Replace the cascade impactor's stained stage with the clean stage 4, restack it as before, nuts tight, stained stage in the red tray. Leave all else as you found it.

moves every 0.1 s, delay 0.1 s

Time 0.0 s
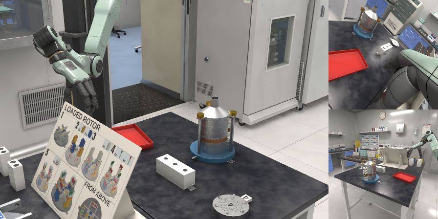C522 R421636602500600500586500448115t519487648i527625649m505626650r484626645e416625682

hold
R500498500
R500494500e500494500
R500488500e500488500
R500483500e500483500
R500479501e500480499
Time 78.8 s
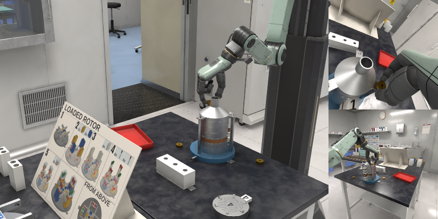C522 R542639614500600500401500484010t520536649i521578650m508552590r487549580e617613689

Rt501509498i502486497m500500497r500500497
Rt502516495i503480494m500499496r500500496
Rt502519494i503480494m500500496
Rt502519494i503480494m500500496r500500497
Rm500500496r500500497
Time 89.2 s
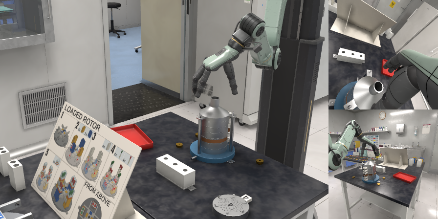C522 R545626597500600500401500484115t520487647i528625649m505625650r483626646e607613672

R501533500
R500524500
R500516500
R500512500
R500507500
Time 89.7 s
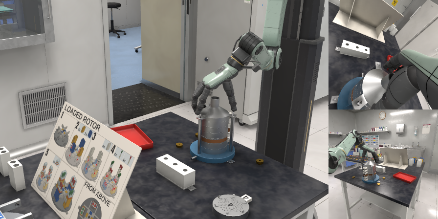C522 R545641596500600501401500483115t520487647i528625649m505625650r483626646e610614678

hold
hold
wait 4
R500501500t500508501i500494501m500497500r500497500
Rt500511501i500491501m500493500r500493500
R500501500t500508501i500489500m500490500r500490500
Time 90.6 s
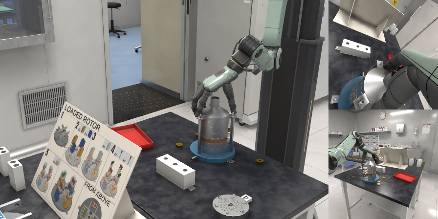C522 R545643596500600500401500483115t520489648i527623650m505625650r483625646e611614678

Rt499505500i500501500m500490500r500490500
Rt500505501i500498501m500501500r500495500
Rt500516502i499492502m500499501
Rt501526502i499486502m500495501
Rt501527501i499484502m500492500
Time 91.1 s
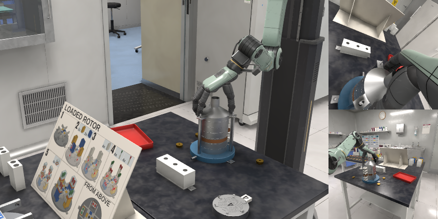C522 R545643596500600500401500483101t520498649i527618650m505619650r483614646e611614678

hold
R499499500
R500495500
R500489500
R500486500
R500484501
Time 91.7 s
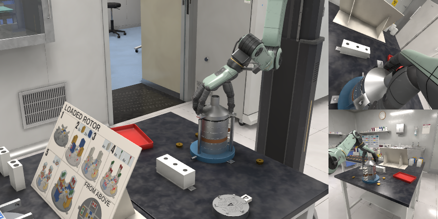C522 R545641596500600500401500483099t520500649i527618650m505619650r483614646e610614678

R500479500
R498475502500498500500
R490481511500492500500
R481490521500488500500
R473497531500488500500
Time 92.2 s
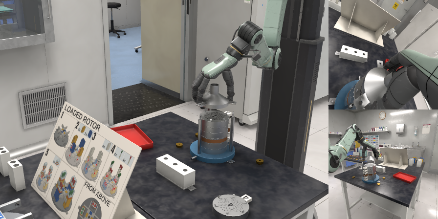C522 R543631598500600500403500478099t520500649i527618650m505619650r483614646e608614676

R469502537500489500500
R467506538500490500500
R467508537500491500500
R469513536500490500500
R470519535500487501500
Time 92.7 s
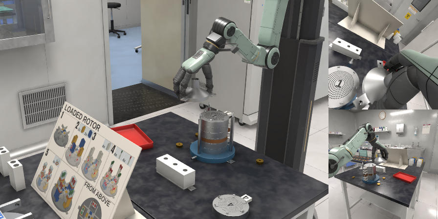C522 R526632617501600500410501457099t520500649i527618650m505619650r483614646e608615685

R473526532500486501500
R477533528500486501500t499525500
R482540521500486501500
R488545514501486501500
R493548508501487501500
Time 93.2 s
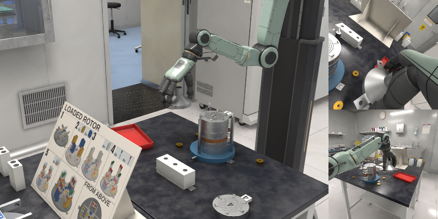C522 R512648633501600499424500435099t519500649i527618650m505619650r483614646e607615690

R496549505500488501500
R499547502500490500500
R501542500500491500500t502524501
R501530499500494501500
R501519499
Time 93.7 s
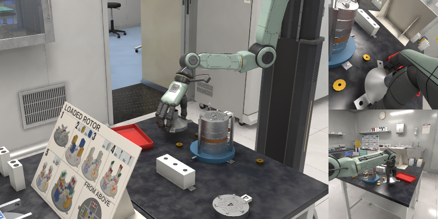C522 R510674636501600500441500420099t519500649i527618650m505619650r483614646e605615691

R501512499
R501509500
R500505500
hold
hold
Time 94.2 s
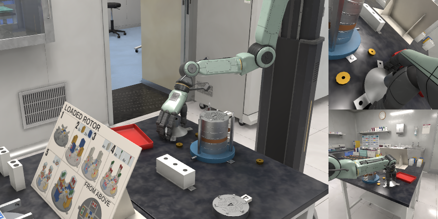C522 R510681636500600500442500419099t519500649i527618650m505619650r483614646e605615691

Rt501519501i500488502m500494501
Rt500506501i500496501m500498500
Rt500499500i500501500m500501500
Rr500501500
Ri500501500m500501500r500502500
Rt500499500m500501500r500502500
Rt500498500i500502500m500503500r500504500
Rt500491499i500504499m500505500r500509500
Rt500491499i500505499r500509500
Rm501503500r500506500
Ri500501500
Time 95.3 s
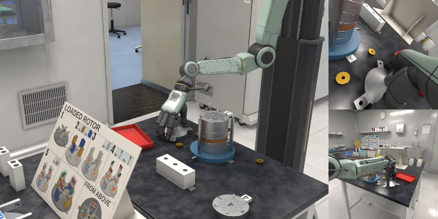C522 R510681636500600500442500419115t519489648i527625649m505625650r483624646e605615691

hold
hold
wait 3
R500498500
R500488500
R502477499500501500500
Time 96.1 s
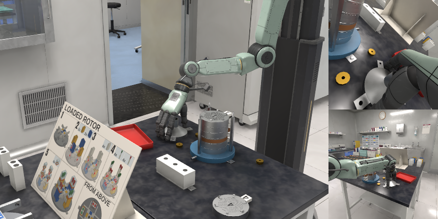C522 R510681636500600500442500419115t520487648i527626649m506626650r483626646e605615691

R510468495500508500500
R521463491500515499500
R533463485500516499500
R541464480500515500500
R540468478500516500500
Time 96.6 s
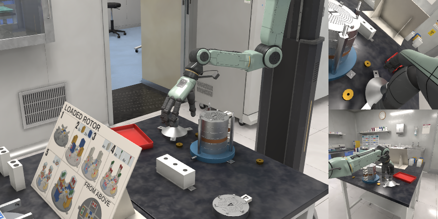C522 R519664632500600500428500430115t519487648i527626649m506626650r483626646e614616693

R535470476500516499500
R530471471500516499500
R525470466499517499500
R522469462498517498500
R519468456498516498500
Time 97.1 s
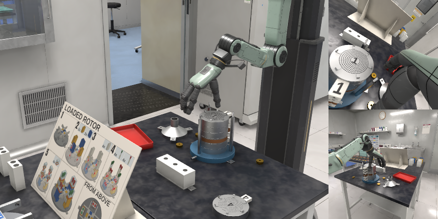C522 R537646618499600499410499456115t519487648i527626649m506626650r483626646e619616695

R515473455498516499500
R511485462497517498500
R507500473497515498500
R503517488499508499500
R501526498
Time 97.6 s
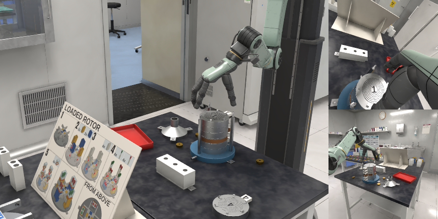C522 R545636597501600494401500487115t519487648i527626649m506626650r483626646e610614679

R501524501
R500517500
R500512500
R500509500
hold
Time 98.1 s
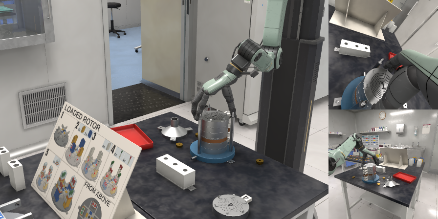C522 R545647596501600494401500488115t519487648i527626649m506626650r483626646e612615681

hold
hold
hold
R500501500t500507501i500497501m500497500r500498500
R500501499t500510501i500494501m500493500r500494500
Ri500491501m500491500r500491500
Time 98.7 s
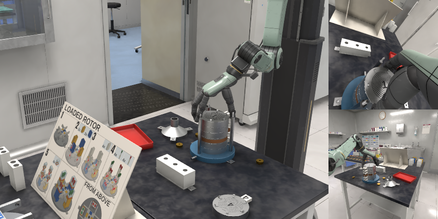C522 R545649596501600494401500488113t520492648i527624650m506624650r483624646e612615681

Rt500505500i500499500m500490500r500490500
Ri500501500m499500500r500495500
Rt500513502i500494502m500499501
Rt500523502i499487502m500495500
Rt500527501i499485502m500491500
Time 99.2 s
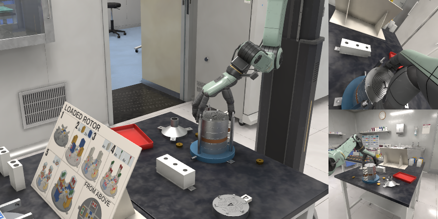C522 R545648596501600494401500488101t520499649i528619650m505619650r483615646e612615681

Ri499485502
Rt501526500m501490500r500499500
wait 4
R500495500
R500489500
R500480500
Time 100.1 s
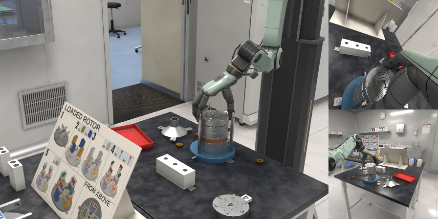C522 R545647596501600494401500488099t520500649i527618650m505619650r483614646e612615681

R500472500
R500467500
R501466496
R505473482
R510482465
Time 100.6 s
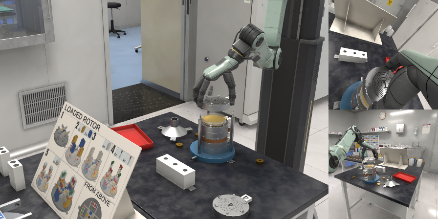C522 R546631595500600494401500488099t520500649i527618650m505619650r483614646e609614676

R514494455t499526500
R515504451
R515512452
R514517454
R513525459
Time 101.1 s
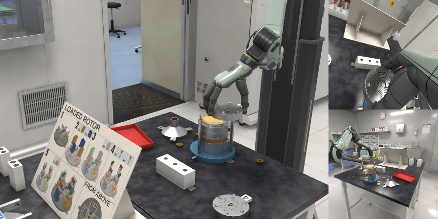C522 R553633570501600495401500488099t519500649i527618650m505619650r483614646e607608658

R511534464
R508542472
R506546480
R504549488
R502551494
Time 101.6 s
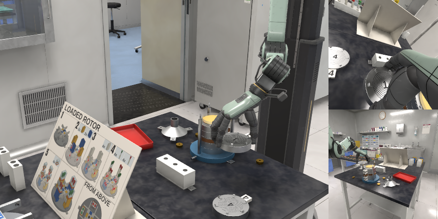C522 R559654553501600495401500488099t519500649i528618650m505619650r483614646e608604648

R500550499t501525501
R500545501
R499534501
R499523501
R499514501
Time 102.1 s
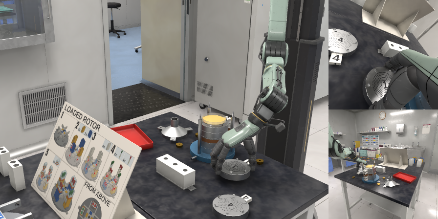C522 R559677552501600495401500488099t519500649i527618650m505619650r483614646e607602645

R500510502
R500505501
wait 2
R500501500t501519501i499489502m501493501
Rt500506501i500496501m500498501
Rt500499500i500501500m500501500
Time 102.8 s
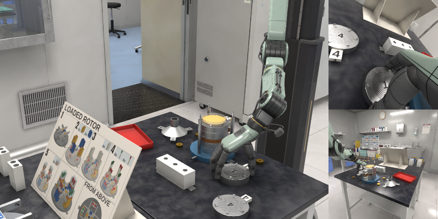C522 R559681552501600494401500488101t519499649i528619650m505620650r483614646e607602644

Rr500501500
Rr500502500
Rt500500501i500501500m500501500
Rt500498500i500502500m500503500r500504500
Rt500491499i500504499m500506500r500509500
Rt501490498i500504499m500506500r500509500
Rt501494499m500505500r500506500
Ri499501500
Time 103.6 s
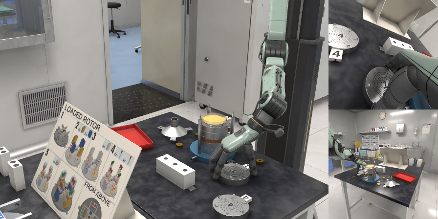C522 R559681552501600494401500488115t519488648i528626649m505627650r483624646e607602644

hold
Rt500499500m501500500
Rm500499500
Rm500498500
Rm500498500
R500498500m500498500
R500488500r501501499
R500475500
R500461501
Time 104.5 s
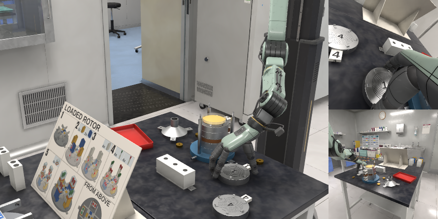C522 R559679552501600494401500488115t520487647i527626649m505626650r484626646e607602645

R500451501
R499444501
R498441504
R496441512
R493445522
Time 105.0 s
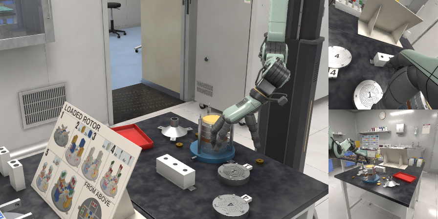C522 R559652553501600493401500488115t520487647i527626649m505626650r484627645e608604648

R489456535
R485469547
R483485555
R482497558
R482504557
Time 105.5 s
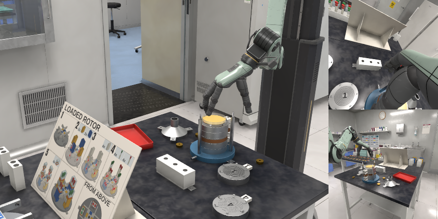C522 R552631574501600493401500488115t520487647i527626649m505626650r484627645e607609660

R484510552
R490520534
R496529516
R499534504
R500534500
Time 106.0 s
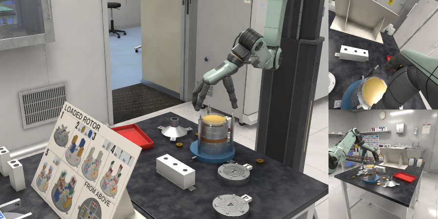C522 R545639596501600494401500488115t520487647i527626649m505626650r484627645e610614679

R500527500
R500519501
R500513501
R500510500
hold
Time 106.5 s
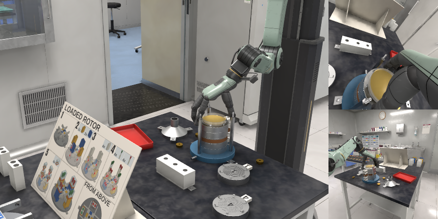C522 R545652596501600494401500488115t520487647i527626649m505626650r484627645e612615682

hold
R500500500
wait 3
Rt500506501i500496501m500498500r500498500
Rt500509501i500492501m500495500r500494500
Rt500508501i500490501m500492500r500491500
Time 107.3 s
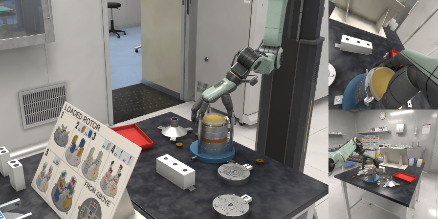C522 R545654596501600494401500488114t520491648i527623650m505625650r484625645e613615683

Rt500506500i501500500m500490500r499490500
Rt500505500i500503500m500495500
Rt500504501i500496501m500499500r500496500
Rt500514502i500489501m500496500
R500499500t500524502i500484502m500492501
Rt500527501i499485502m500491501
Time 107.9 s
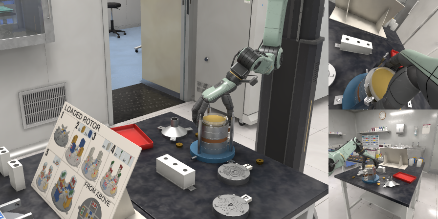C522 R545654596501600494401500488100t520498649i528617650m505618650r484613645e613615683

Rt500527501i499485502m500490501
Rm500490500r500499500
Ri499484502
hold
R500499500
R500495500
R500490500
R500482500
R500475500
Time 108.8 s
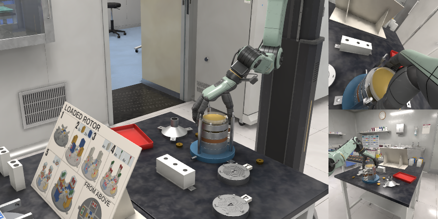C522 R545652596501600494401500488100t520499649i527617650m505618650r484612645e612615682

R500469500
R500467500
R500466499
R501467496
R506477481
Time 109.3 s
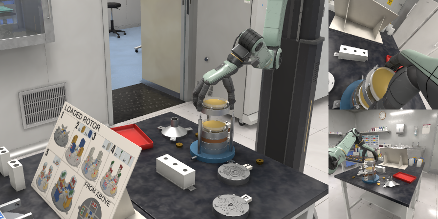C522 R545636596500600494401500488100t520499649i527617650m505618650r484612645e610614678

R511488464
R513499454
R513508452
R513514454
R513518457
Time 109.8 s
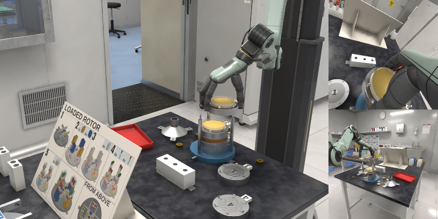C522 R551631577501600495401500488100t520499649i527617650m505618650r484612645e607610662

R512525461
R511532465
R508539472
R506544479499501500500
R504546487
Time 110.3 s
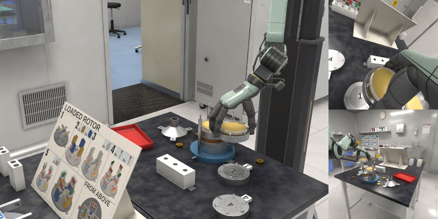C522 R557647557501600495401500488100t520499649i527617650m505618650r484612645e607605650

R502544492
R501537497
R500527500
R500514501
hold
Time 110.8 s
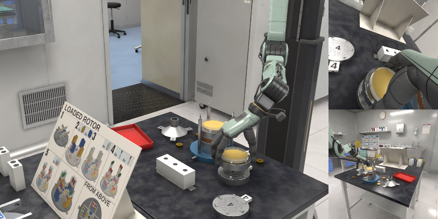C522 R558668552501600495401500489100t520499649i527617650m505618650r484612645e607603646

hold
hold
hold
R500502500500499500500
R500504500501499499500
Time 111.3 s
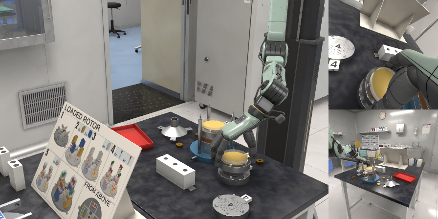C522 R558670552501600494401500489100t520499649i527617650m505618650r484612645e607603646

R500505501501499499500
R501504500m502490500
R501505501
R500504500
R500505500
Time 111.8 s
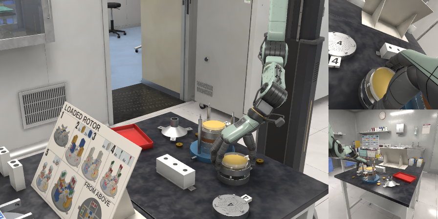C522 R559673552502600495401501488100t520499649i528617650m506618650r484612645e607603646

R500505500
R500505500
R500504500
R500503500
hold
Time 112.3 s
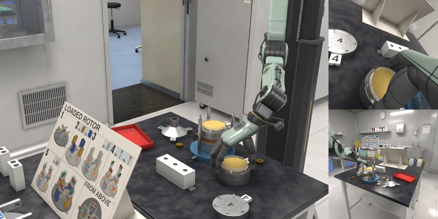C522 R559676552502600495401501488100t520499649i528617650m506618650r484612645e607602645

hold
Rt500518501i499489501m500493500
Rt500505500i500497500m500498500
Rt500499500i500501500m500501500
Rr500501500
Ri500500501m500501500r500502500
Rt500500501i500500501m500501500
Rt500498500i500503500m500503500r500504500
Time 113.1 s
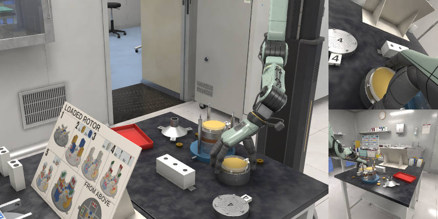C522 R559676552502600495401501488105t520496649i528620650m505620650r484614645e607602645

Rt500492499i500505499m500506500r500509500
Rt500490497i499505498m500505500r500512500
Rt500494498i499502499r500508500
Rt500499500
hold
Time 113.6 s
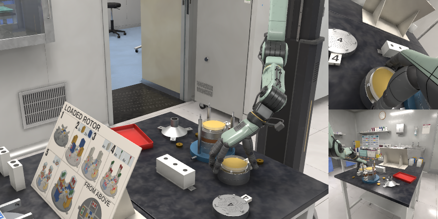C522 R559676552502600495401501488115t520486647i527625649m505626650r484626645e607602645

R500500500
hold
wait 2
R500497500
R500488500
R500476500
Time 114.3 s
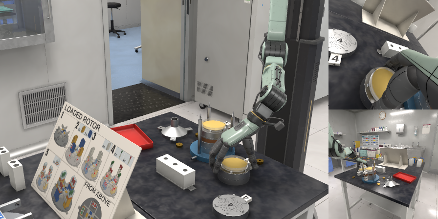C522 R559675552502600495401501488115t519487647i527625649m505626650r484626645e607602646

R500464501
R500455502
R498449506
R496447512
R493449521
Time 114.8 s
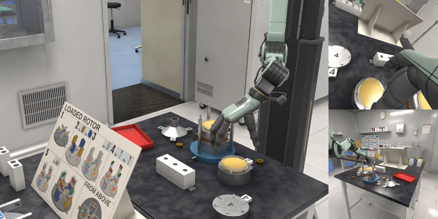C522 R558652554501600494401501488115t519487647i527625649m505626650r484626645e607604648

R491454530
R488464540500500500500
R485475548
R484485553501501500500
R483493554
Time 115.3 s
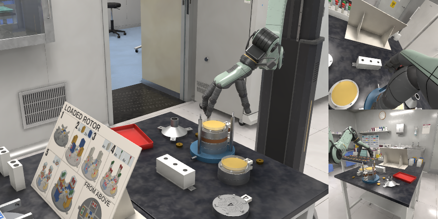C522 R552631575501600493401500488115t519487647i527625649m505626650r484626645e607609659

R484503552
R487512545
R492523527
R497531510500501501500
R499534502
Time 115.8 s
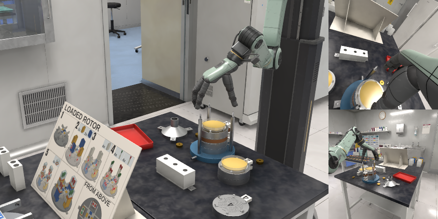C522 R545637596501600494401501488115t519487647i527625649m505626650r484626645e610614677

R500534500500500500500
R500532500
R500529501
R500522501
R500515500
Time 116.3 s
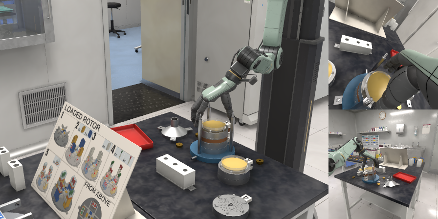C522 R545655596501600494401501489115t519487647i527625649m505626650r484626645e612615682

R500511499
R500509499
hold
hold
hold
